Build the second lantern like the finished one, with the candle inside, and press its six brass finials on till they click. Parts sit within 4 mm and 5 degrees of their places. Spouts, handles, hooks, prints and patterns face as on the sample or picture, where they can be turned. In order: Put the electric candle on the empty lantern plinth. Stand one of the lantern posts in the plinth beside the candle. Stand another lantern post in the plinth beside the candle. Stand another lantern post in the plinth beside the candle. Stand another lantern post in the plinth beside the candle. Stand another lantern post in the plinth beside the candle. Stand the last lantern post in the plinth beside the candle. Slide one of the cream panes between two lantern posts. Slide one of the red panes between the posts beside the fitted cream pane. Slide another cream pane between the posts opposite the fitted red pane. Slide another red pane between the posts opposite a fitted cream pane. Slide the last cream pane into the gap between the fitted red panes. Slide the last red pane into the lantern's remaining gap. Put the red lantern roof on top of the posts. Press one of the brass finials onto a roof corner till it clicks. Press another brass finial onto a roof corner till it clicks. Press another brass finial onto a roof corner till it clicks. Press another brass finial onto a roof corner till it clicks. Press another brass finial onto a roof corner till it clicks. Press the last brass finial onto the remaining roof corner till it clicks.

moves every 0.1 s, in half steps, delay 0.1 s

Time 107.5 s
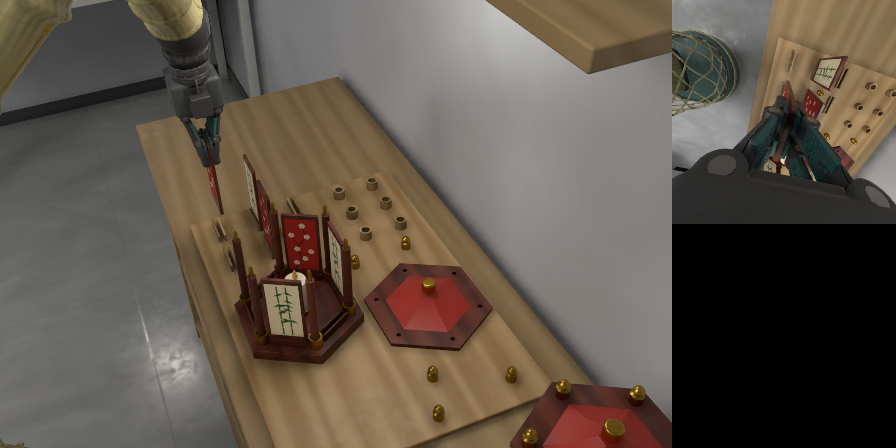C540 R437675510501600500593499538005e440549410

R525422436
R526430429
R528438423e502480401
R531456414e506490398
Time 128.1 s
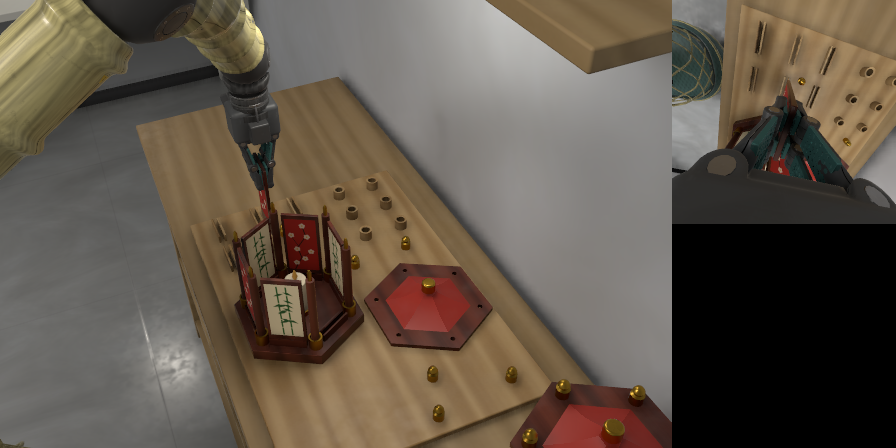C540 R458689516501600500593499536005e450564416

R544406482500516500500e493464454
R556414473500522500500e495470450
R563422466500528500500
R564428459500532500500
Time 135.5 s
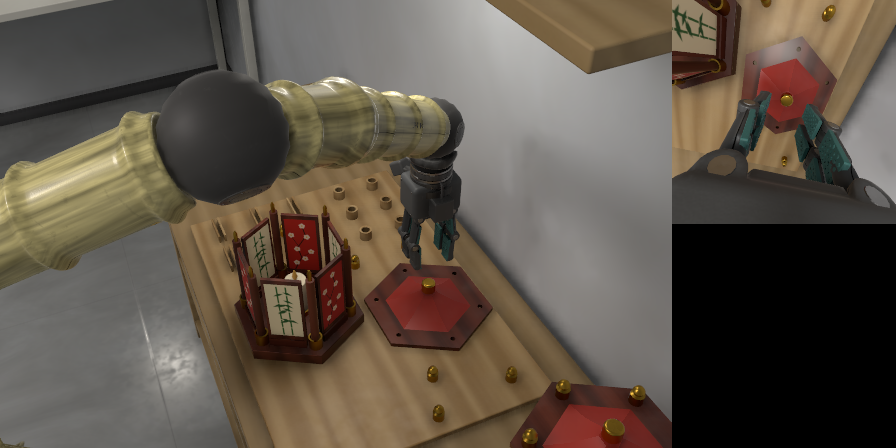C540 R529708476500600500593500537044e473593387

R500516500
R497508501
hold
hold
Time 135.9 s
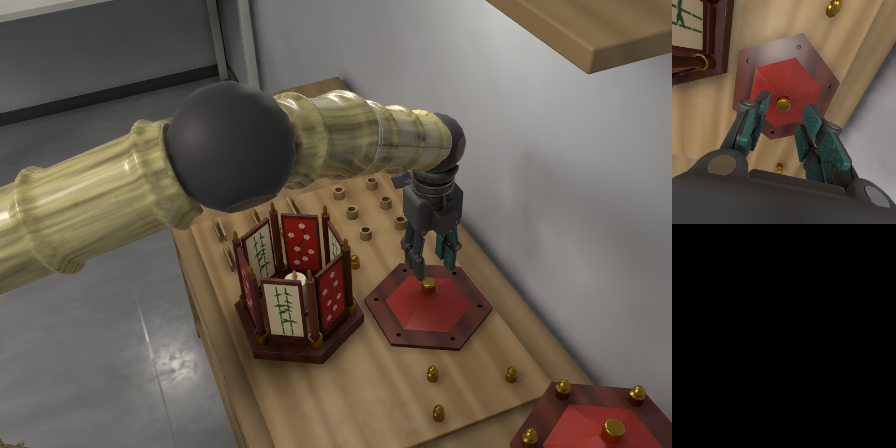C540 R529712476500600500592500539044e473594388

R500498500
hold
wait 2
R497510501500500500494
R498526499
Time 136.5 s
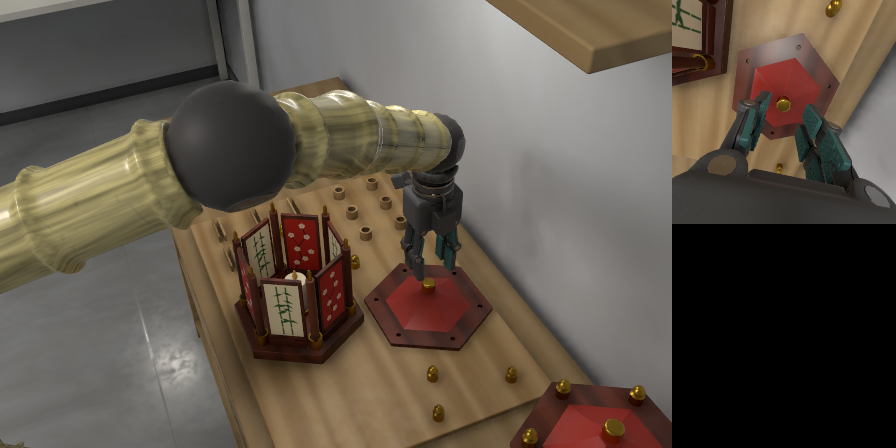C540 R529712476500600500592500538044e473594388

R500544500
R500554500e511536509
R499548502500500500500
R500536500
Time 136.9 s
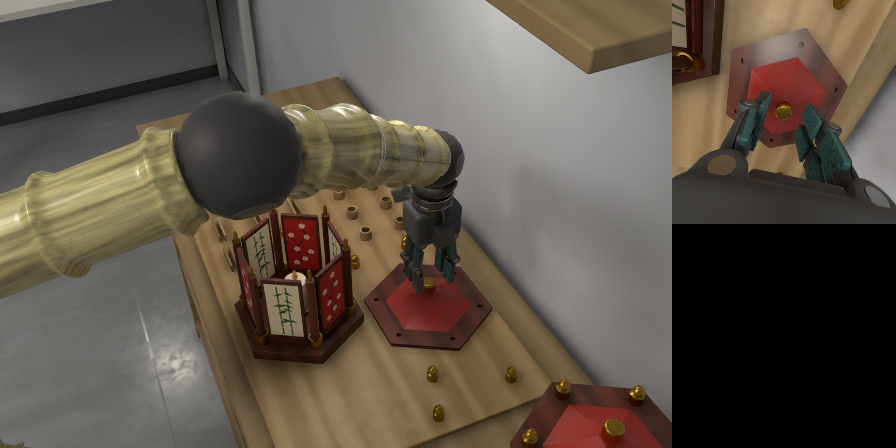C540 R529722476500600500592500538038e475601390

R500518500
hold
R499500502
R499500502500500500462
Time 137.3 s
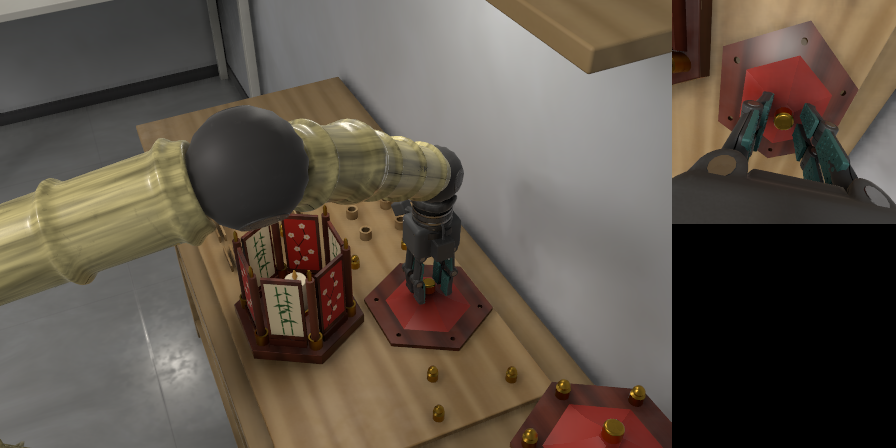C540 R529726476500600500592500538038e475602391

hold
hold
hold
R498496499
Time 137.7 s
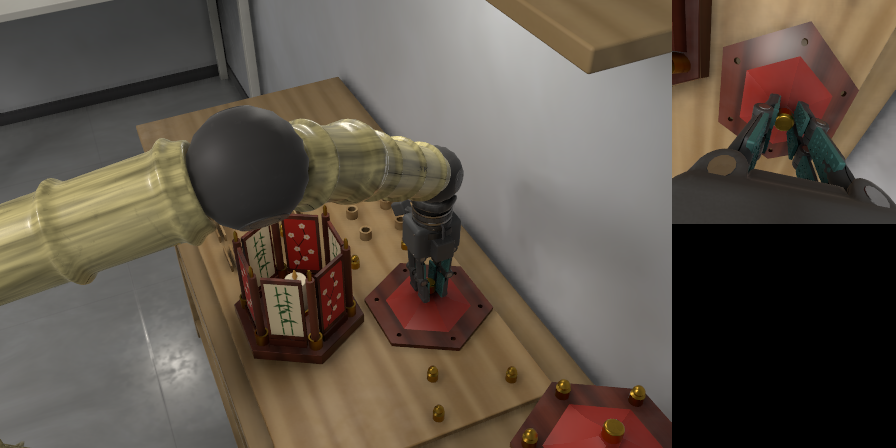C540 R529726476500600500592500538021e475602391

R498486499
R500474500
R499452502
R499432502
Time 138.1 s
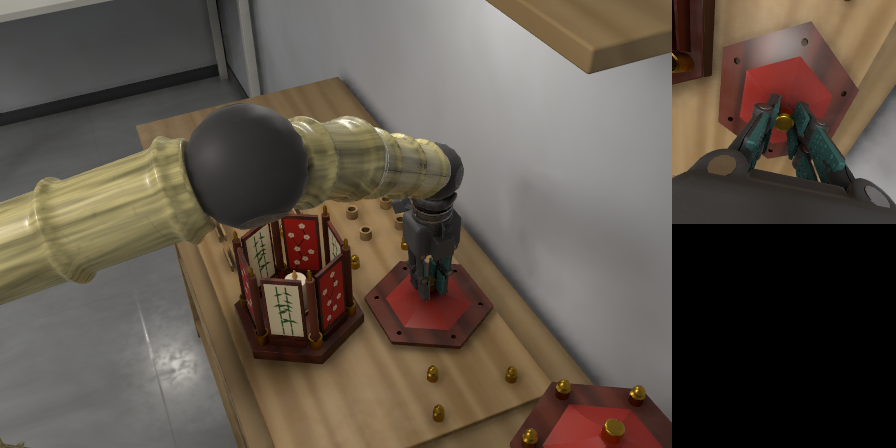C540 R529723476500600500592500538021e475599390

R499412502e489458479
R497402501
R498398499
R500398500
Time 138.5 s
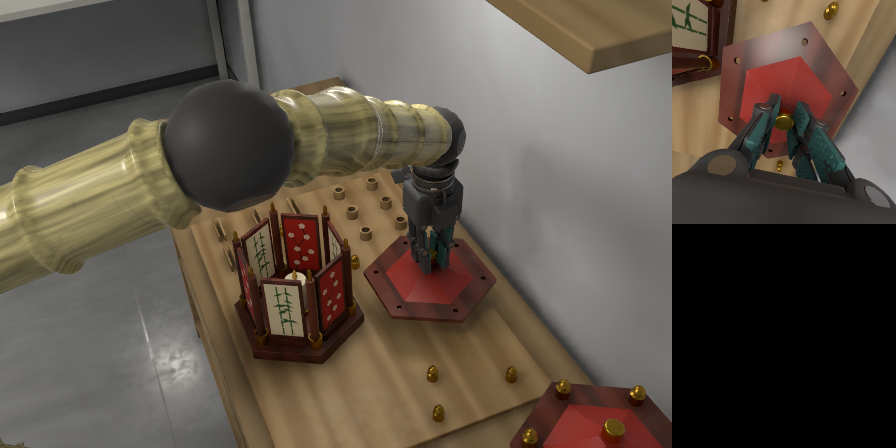C540 R529704476500600500592500538021e471588385

R499396502e484458481
R496396502
R484402500
R468408499
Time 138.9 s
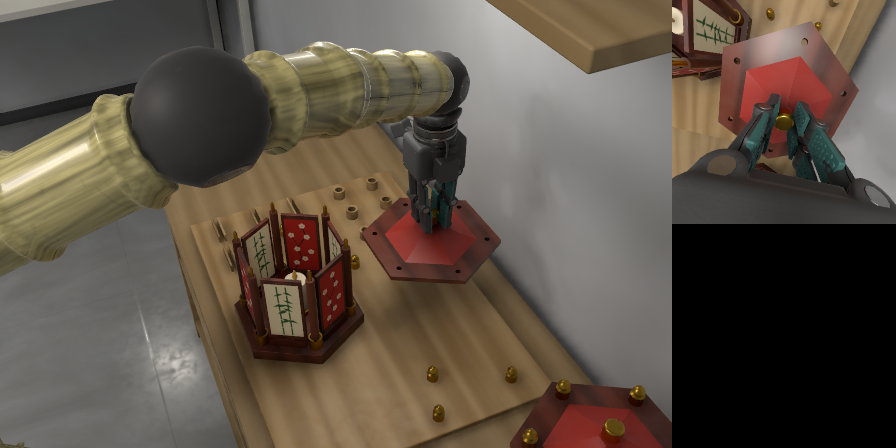C540 R528682476500600500592500538021e467578381

R445422497
R427438498e474452466
R412462496
R404482493
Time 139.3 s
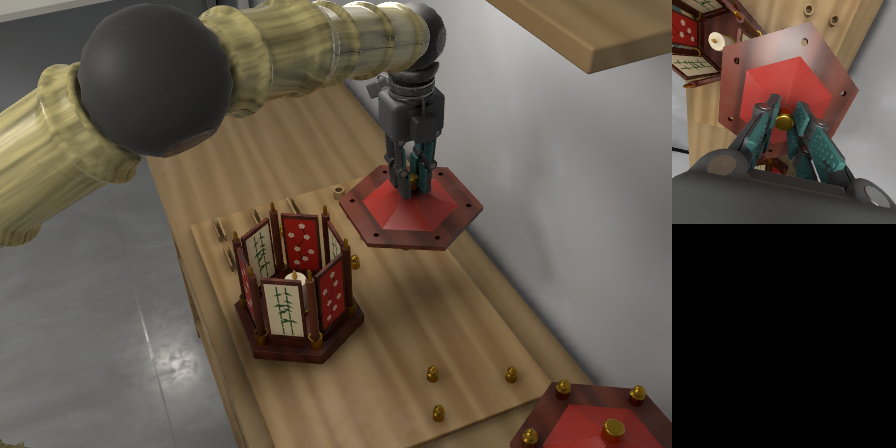C540 R515667475501600500592499538021e461567374

R399496493499502502500
R398502494e478468478
R398506494e479472480
R401510494e479474485
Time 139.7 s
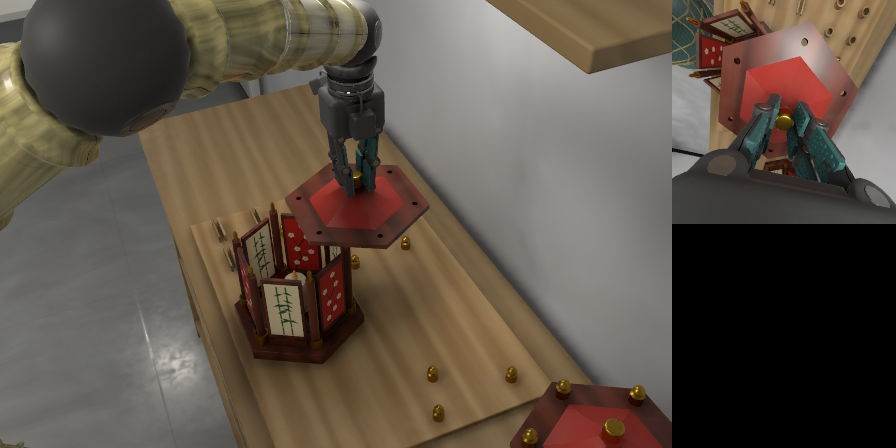C540 R494666473501600500593500538021e456559369

R408512493e482476491
R420514496500500500500e486480496
R443520498
R466526498
